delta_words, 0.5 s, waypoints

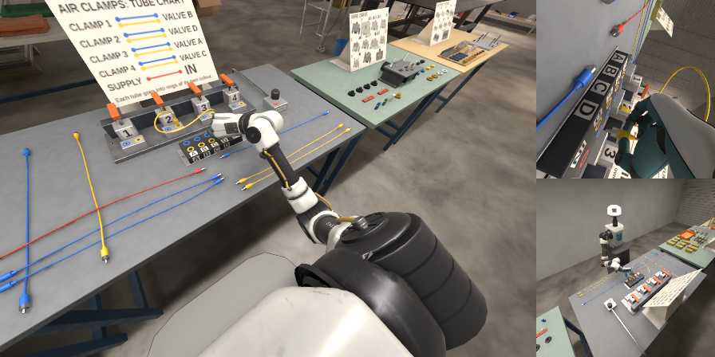R -155 426 528, -45 40 80, -87 -2 -49, 2, tips 18 34 106, 19 56 108, 6 45 63, -10 43 56, -22 42 51. Base. Camera 504, 5 82 58, 100 -6 0

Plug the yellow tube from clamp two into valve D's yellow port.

R left 1 down 12 tipnear 4 tipleft 3 close 1t502510495i501491495m500500500r500501499l500500500 B500500500
